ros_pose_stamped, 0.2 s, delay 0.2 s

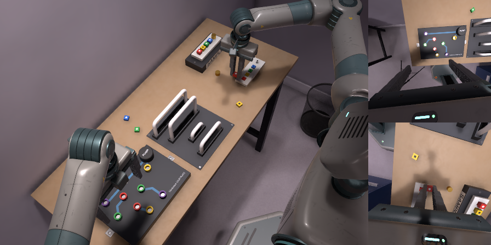R 507 -442 62, 0 0 -100, 100 1 0, 18. L 511 237 265, 0 0 -100, 0 -100 0, 128. Base. Camera 179 386 1065, 32 -44 -84, -85 -52 -6
right_pose: {position: {x: 0.5069, y: -0.4424, z: 0.0623}, orientation: {x: 0.704, y: 0.711, z: 0.000, w: 0.002}}
right_gripper: {position: 0.0179}
left_pose: {position: {x: 0.5113, y: 0.2371, z: 0.2651}, orientation: {x: -1.000, y: 0.000, z: 0.001, w: 0.000}}
left_gripper: {position: 0.1280}
base: {forward: 0.0000, left: 0.0000, turn_left: 0.000}

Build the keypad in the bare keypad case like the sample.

right_pose: {position: {x: 0.4781, y: -0.4644, z: 0.0557}, orientation: {x: 0.737, y: 0.676, z: -0.001, w: 0.001}}
right_gripper: {position: 0.0001}
left_pose: {position: {x: 0.5108, y: 0.2368, z: 0.2654}, orientation: {x: -1.000, y: 0.000, z: 0.001, w: 0.000}}
base: {forward: 0.0000, left: 0.0001, turn_left: 0.000}
